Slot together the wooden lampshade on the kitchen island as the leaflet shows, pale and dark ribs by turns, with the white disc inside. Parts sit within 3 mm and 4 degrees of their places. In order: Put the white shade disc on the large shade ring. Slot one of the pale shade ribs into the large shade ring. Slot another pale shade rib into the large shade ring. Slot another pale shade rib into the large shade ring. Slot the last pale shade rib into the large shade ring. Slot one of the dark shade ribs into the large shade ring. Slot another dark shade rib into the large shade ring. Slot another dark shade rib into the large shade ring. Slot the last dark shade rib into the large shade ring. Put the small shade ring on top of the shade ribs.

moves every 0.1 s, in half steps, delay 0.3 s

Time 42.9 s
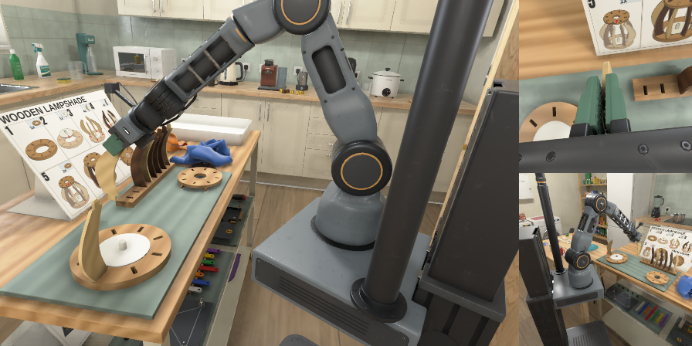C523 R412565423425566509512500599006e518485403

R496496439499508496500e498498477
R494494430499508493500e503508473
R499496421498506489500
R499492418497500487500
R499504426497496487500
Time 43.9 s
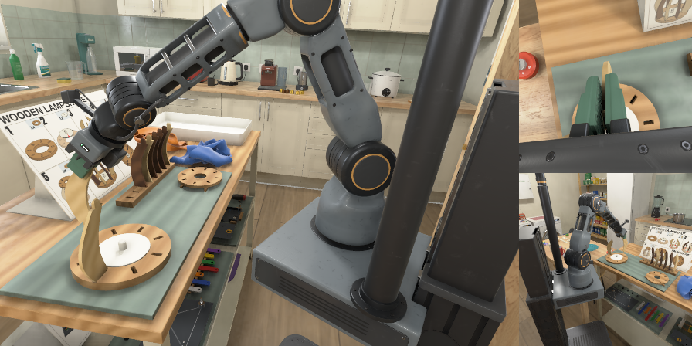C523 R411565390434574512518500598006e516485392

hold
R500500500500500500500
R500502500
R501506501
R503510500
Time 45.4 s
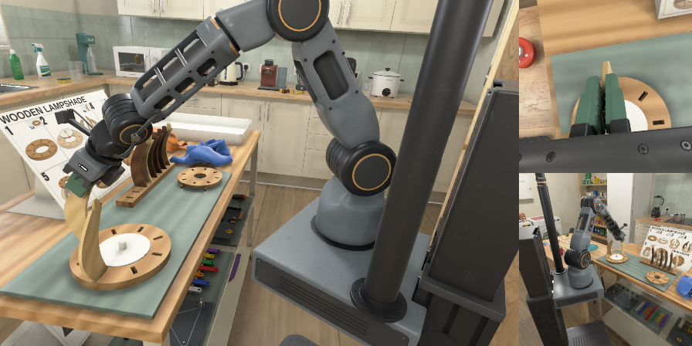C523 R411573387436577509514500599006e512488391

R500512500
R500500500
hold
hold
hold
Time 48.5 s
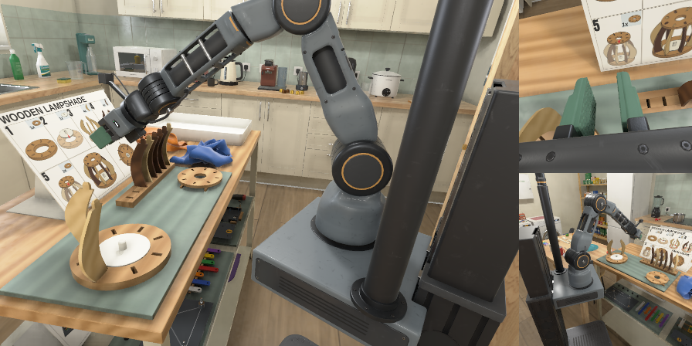C523 R408559425421560512515500599026e518485403

R512508586498494489500
R515506586498498486500
R516504587499502484500
R517506589499506484500
R517508589499510484500
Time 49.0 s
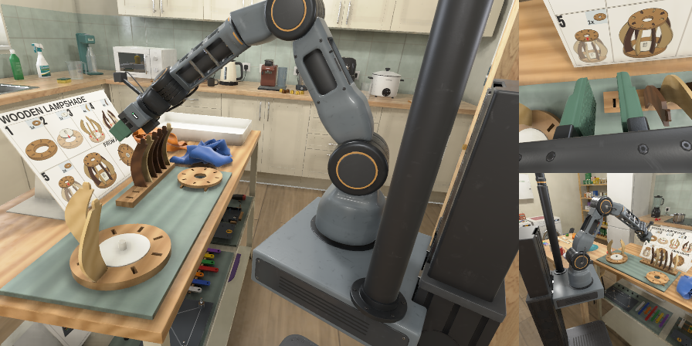C523 R410561445426567505508501600026e515487412

R514522570499510490500
R509544546500506494500
R504558520
R502556506
R500540500
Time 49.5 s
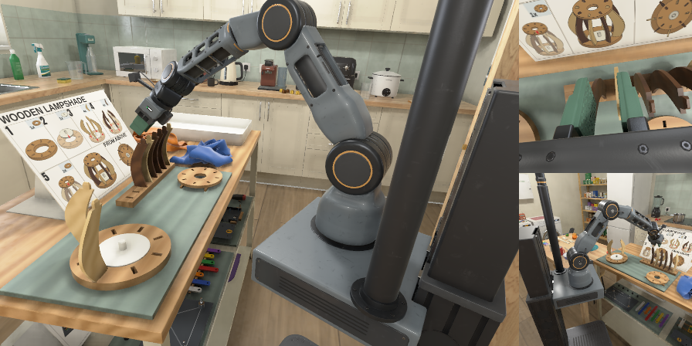C523 R414565467435575509514500599026e513492421

R500518500
hold
hold
hold
R500500500500500500474
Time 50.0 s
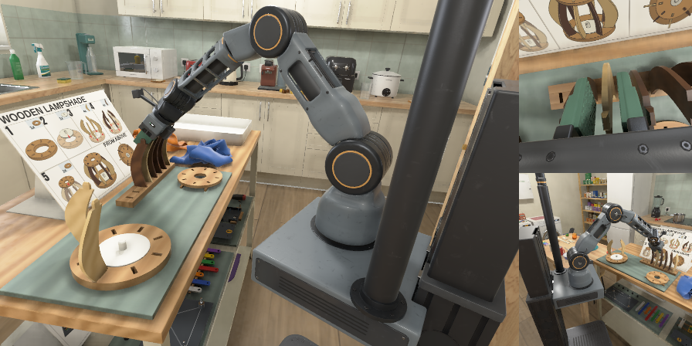C523 R415575468435576509514500599026e509496424

hold
hold
hold
hold
hold
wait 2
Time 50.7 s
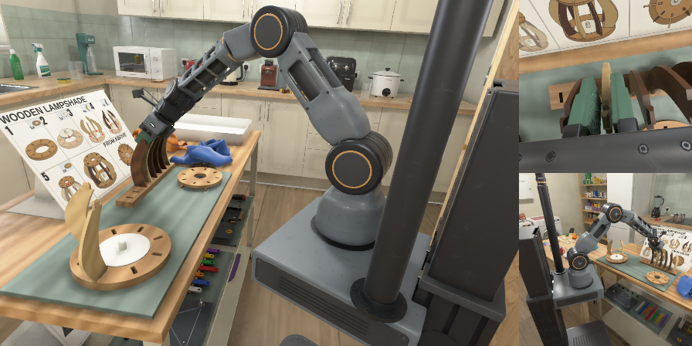C523 R415575468435576509514500599014e509496424

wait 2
R499468499
R503440497500500503500
R525442492501508510500
R548462484502518517500
R558482481503528516500
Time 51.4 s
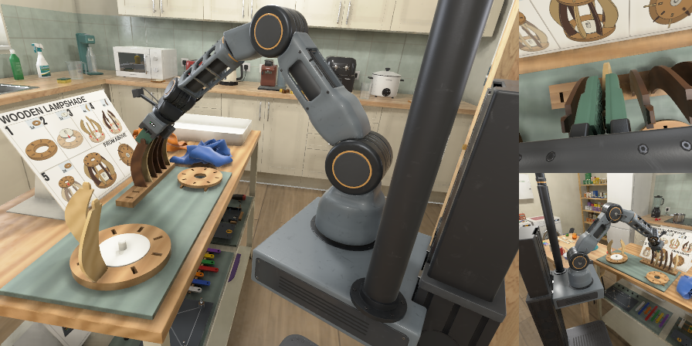C523 R414573468435576509514500599006e510495424

R557494476504536510500
R551504473502538506500
R546506470503538503500
R542506466500538500500
R535506461500538497500
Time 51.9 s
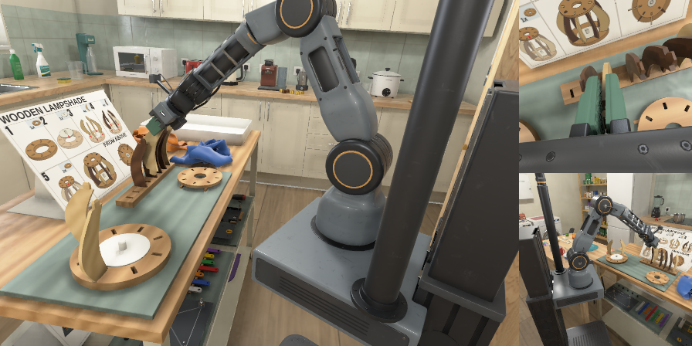C523 R426564464430567524533501594006e522485415

R528506453498540494500
R520504447495538494500
R512500441493536493500
R506498438491536490500
R500498433489536491500
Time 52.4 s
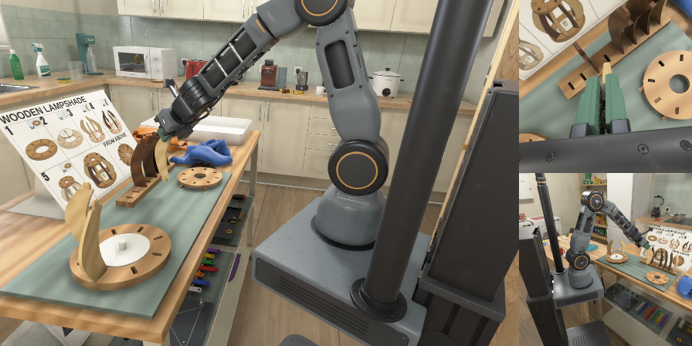C523 R436565454443567547564500576006e528481406

R493496429490538495500
R490494426495538497500
R489494424499538499500
R487496426500538500500
R488496430500538500500
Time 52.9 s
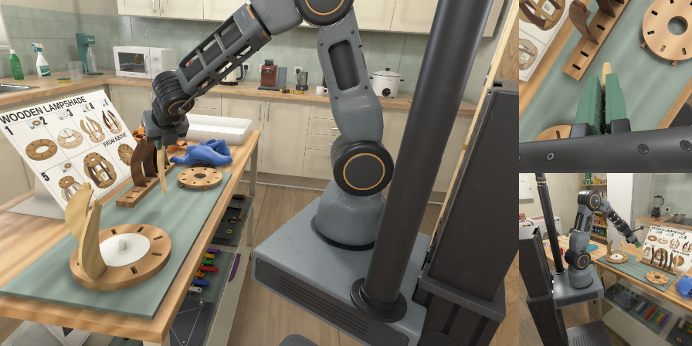C523 R438564437466575557586500550006e525481399

R490498434500538500500
R491502439500538500500
R493506442500540500500
R495510446500538500500
R498522459500528500500
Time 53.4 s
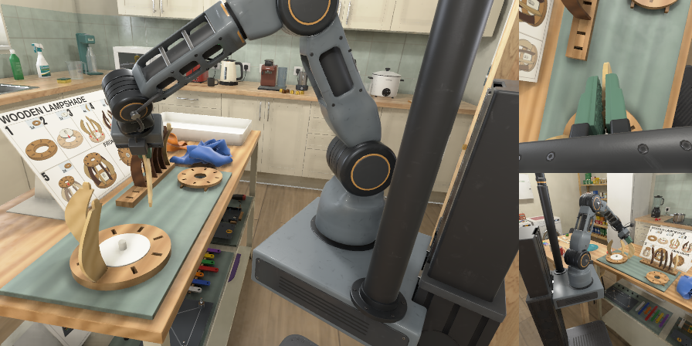C523 R435563417489576564599500517006e515486392

R499532474500518500500
R499524487500510500500
hold
hold
hold
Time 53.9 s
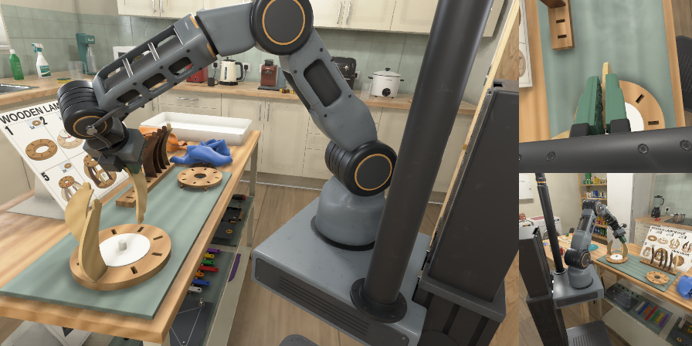C523 R434568404508576565599500488006e505493386

R500500503
R500504503
R498508504
R498510504500502500500
R499510501
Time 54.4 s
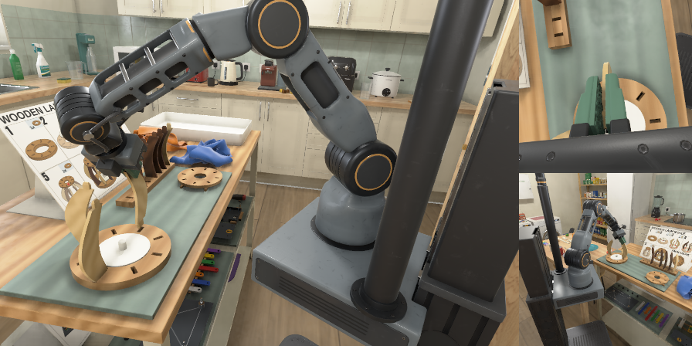C523 R434569404509576565599500486006e504494386

R500510500
R500512500
R500512500
R500512500
R501512501
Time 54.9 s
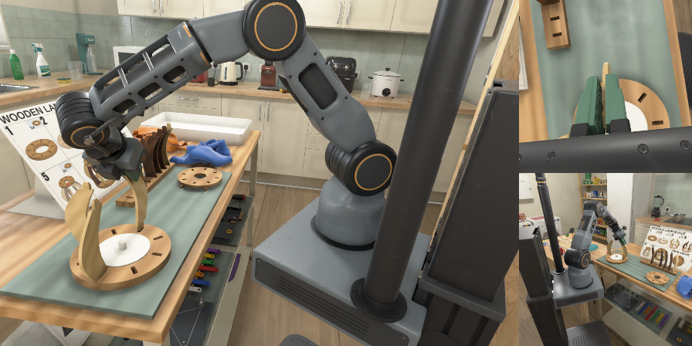C523 R434571405510576565599500485006e503495386

R500510500
R500510500
R500510500
R501510501
R501512501
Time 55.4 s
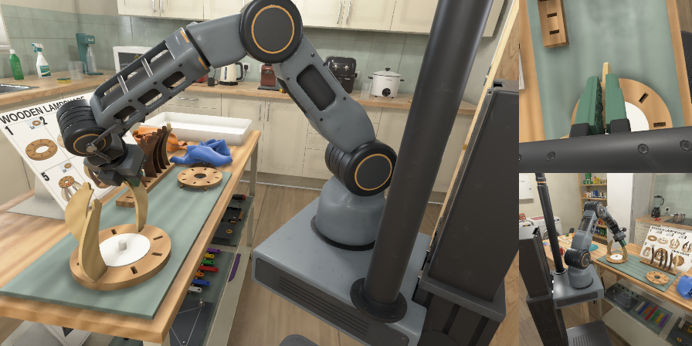C523 R434575404510576564599500485006e502496386

R500500500
hold
hold
hold
hold
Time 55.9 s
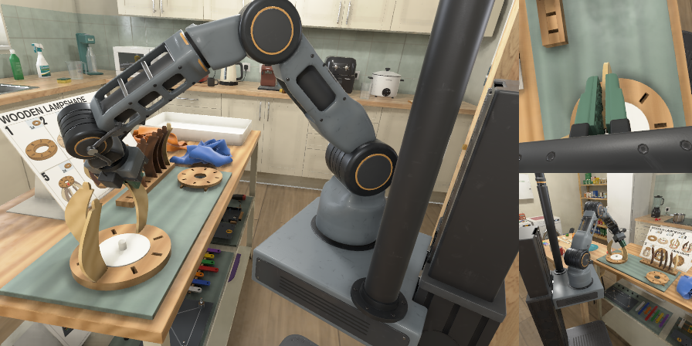C523 R434576404509576565599500485006e501497386

hold
R501500501500500500520
hold
hold
hold
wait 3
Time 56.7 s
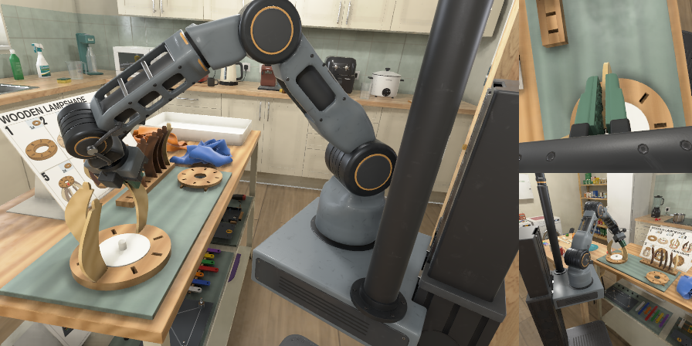C523 R434576405509576564599500485010e502496386

hold
hold
hold
R500468500
R498440504500498500500
R499438525500486500500
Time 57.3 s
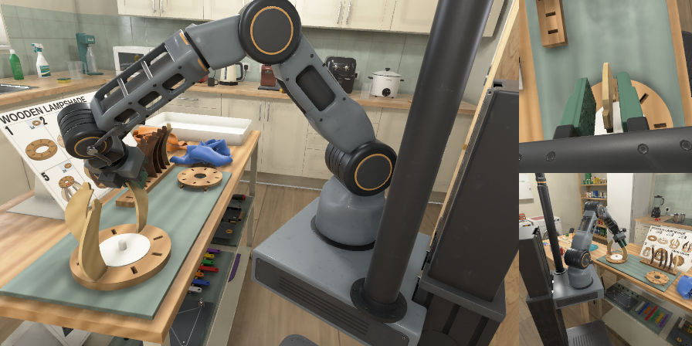C523 R434576405510576565599500485026e501496386

R497460554500474500500
R494484575500466500500
R494502583497462500500
R493510589497462500500
R495508593497460500500
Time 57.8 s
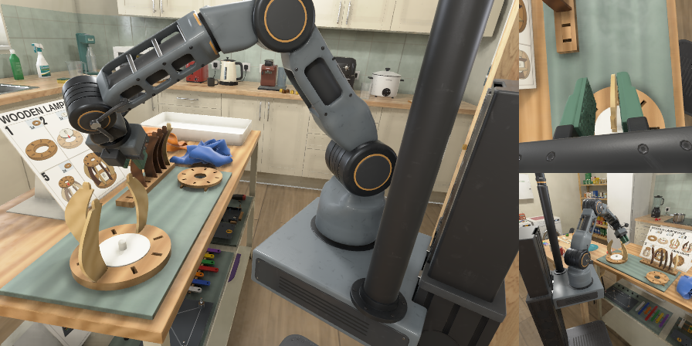C523 R433565410503576565600500495026e508491389

R493506597500460500500
R493500600503462503500
R492496596510464505500
R493492589515466508500
R491492586516466509500
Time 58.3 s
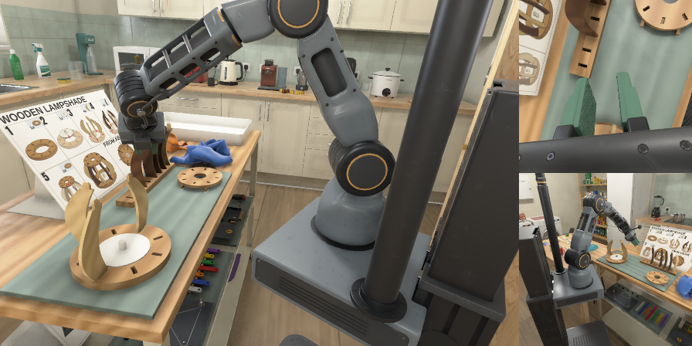C523 R432566434481577561595500530026e515486399

R489488587515464511500
R489488587512464511500
R488486586511462509500
R485488583508462509500
R484488578504462507500
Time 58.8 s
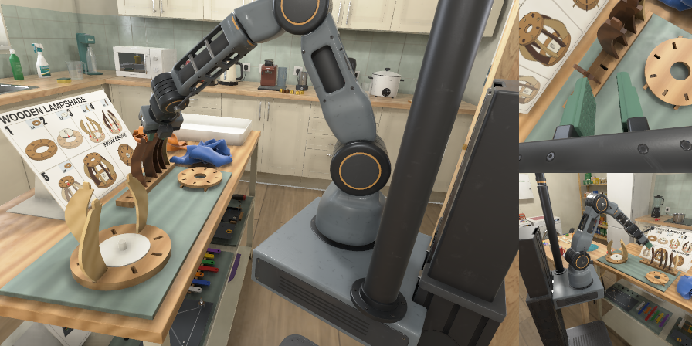C523 R430564457459569560582500557026e519485407

R486490571501460504500
R485490567500460500500
R484494563497462497500
R485498559496462493500
R484500554495464488500
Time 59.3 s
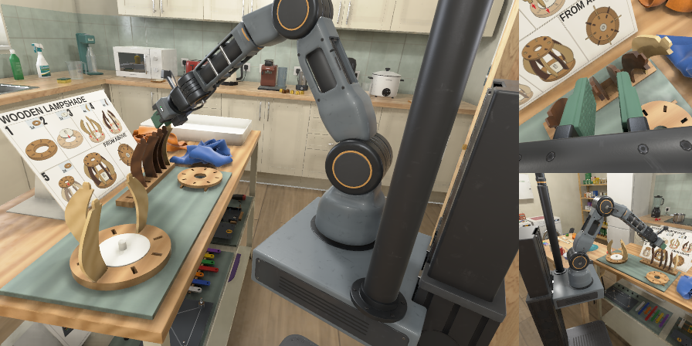C523 R426561480433561543554500584026e519487419

R487502552495466483500
R487508552494472478500
R489518548494480476500
R492540536496490477500
R495556521498498483500
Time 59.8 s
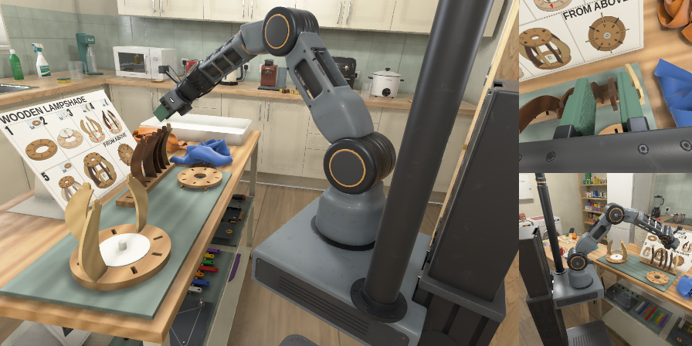C523 R422560496429568517523500597026e515497433

R498560510
R499552501
R500530500
hold
hold
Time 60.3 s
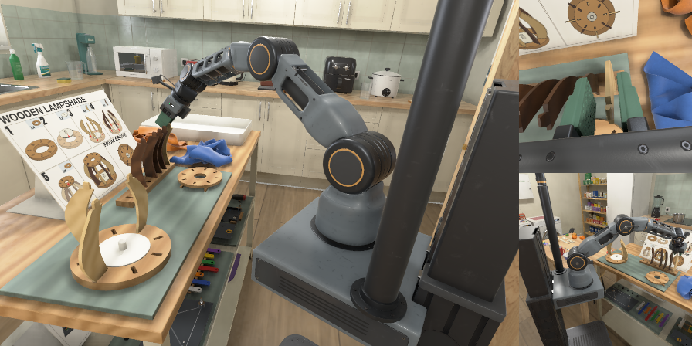C523 R420570504440580508514500599026e508511442

hold
R500500500500500500474
hold
hold
hold
hold
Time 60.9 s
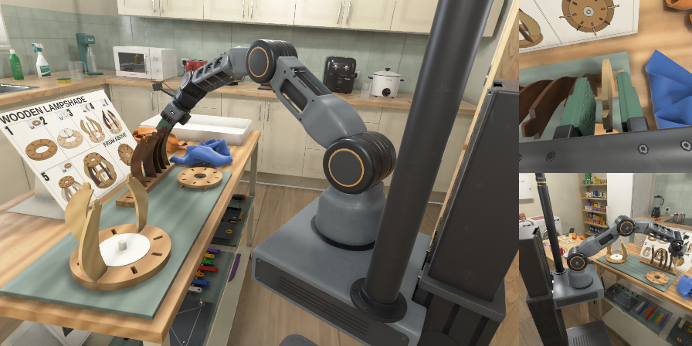C523 R420575504440580508514500599026e507512442

hold
hold
hold
R500468500
R503440500500498500500
R522440504500484500500
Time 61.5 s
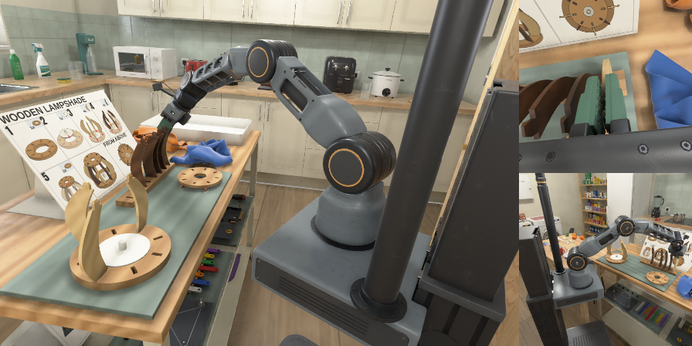C523 R420575504440580508514500599006e507512442

R544466507500470500500
R551482506500464500500
R550492499499460499500
R546498491497460500500
R545502490499460501500
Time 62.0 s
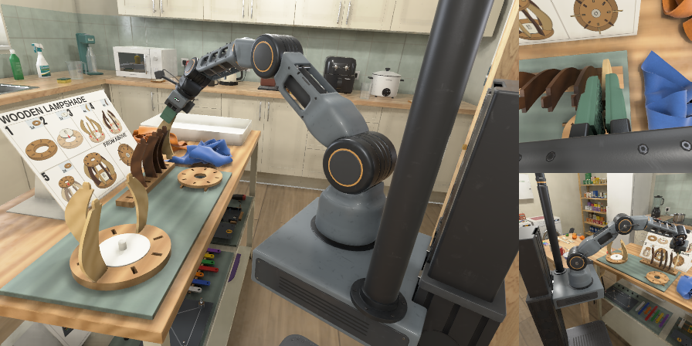C523 R424565505440580502503500600006e511508443

R542502484500462500500
R540502478500462500500
R537502470499460499500
R535502464499460499500
R529500458500460500500
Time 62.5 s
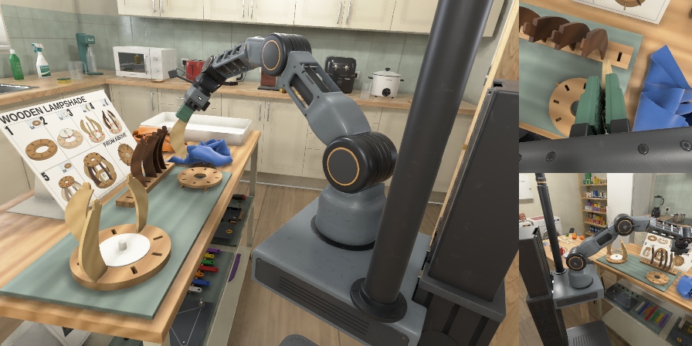C523 R436564503442580482470500596006e515508446

R527500452500460500500
R524500446499460499500
R522498440497462500500
R518498436499462501500
R517498432500460500500
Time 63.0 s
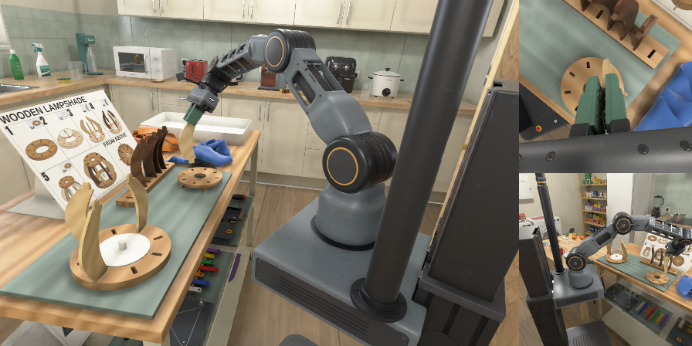C523 R446565492454580461435500576006e517505445

R513498427500460500500
R512498423499462499500
R510496421499462499500
R507496421500462500500
R506496420500460500500
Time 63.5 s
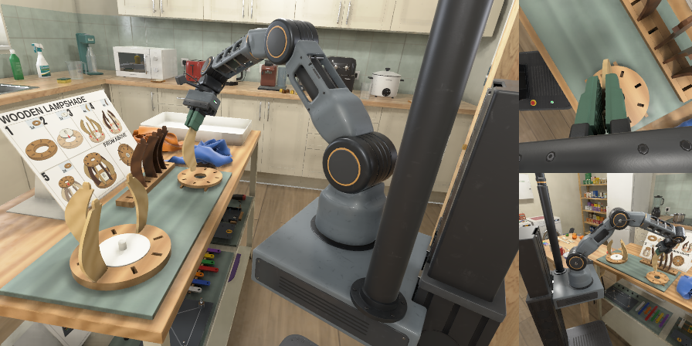C523 R450564475471580447412500548006e517500439

R506496417500460500500
R505496415499460499500
R503496417499462499500
R500496419500462500500
R500496419500462500500
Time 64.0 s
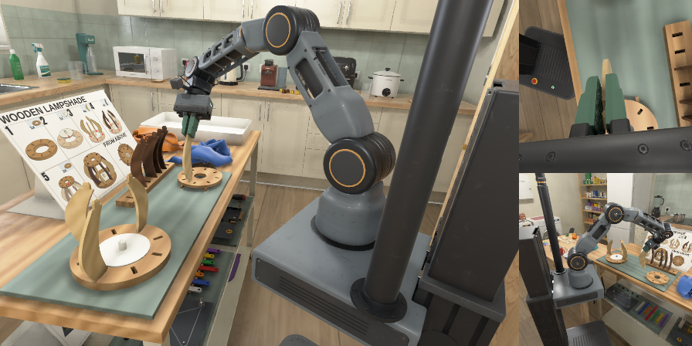C523 R453564453492580441401500514006e516494430

R502496421500462500500
R500496422499460501500
R500496425497460500500
R498498429499462499500
R497498430500462500500
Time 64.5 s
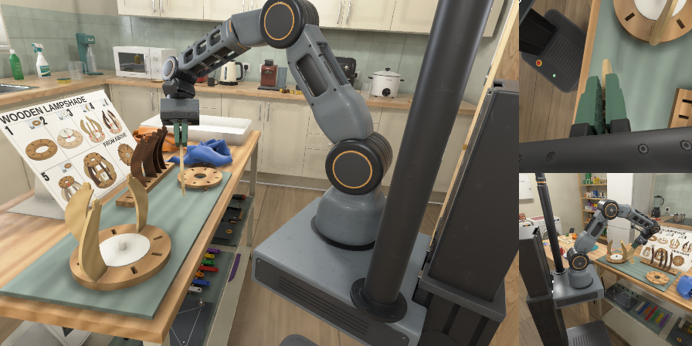C523 R453563431513580442402500478006e514491420

R498498432500462500500
R498500438500462500500
R498500440500462500500
R499500445499462499500
R497502446499460499500
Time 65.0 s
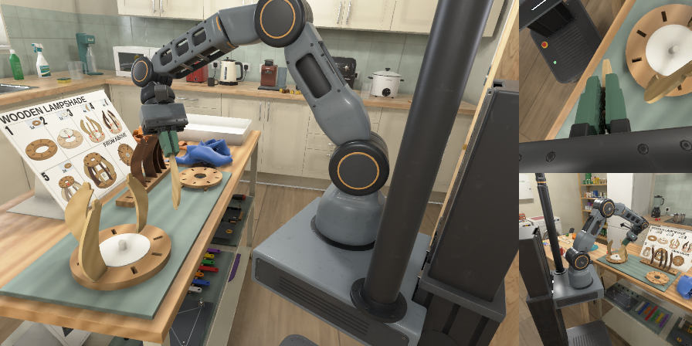C523 R453562411534580450417500444006e510491411

R496502447499460501500
R497504449499462501500
R498504453500462500500
R498506456500462500500
R497508457500462500500
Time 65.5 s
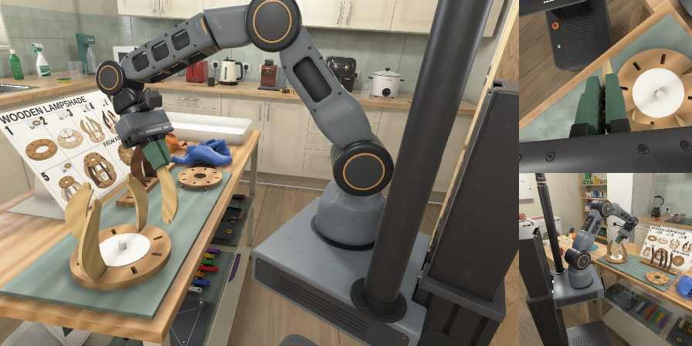C523 R452563396550580466443500418006e505493402

R497512460500462500500
R496522469500470500500
R497530479499478499500
R499520490500488500500
hold
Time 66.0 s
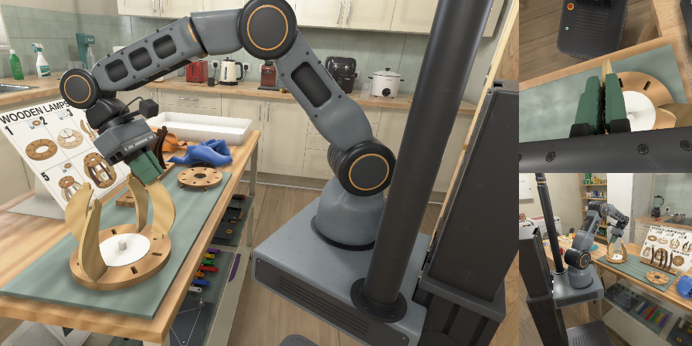C523 R451565384558580485475500403006e501496394

hold
hold
R500502500
R499506501
R499508501
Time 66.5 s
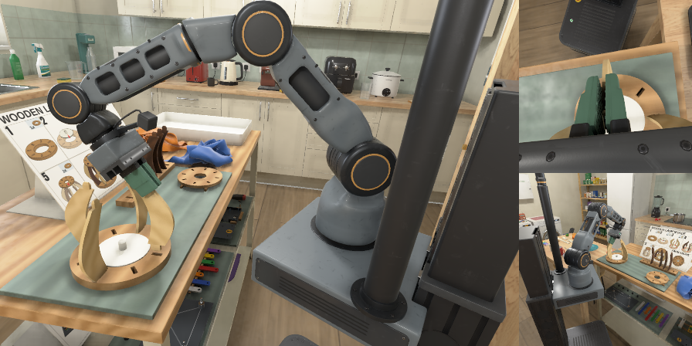C523 R451569381560580492486500401006e499498391

R497510503
R500512503
R501512501
R500510500
R500510500
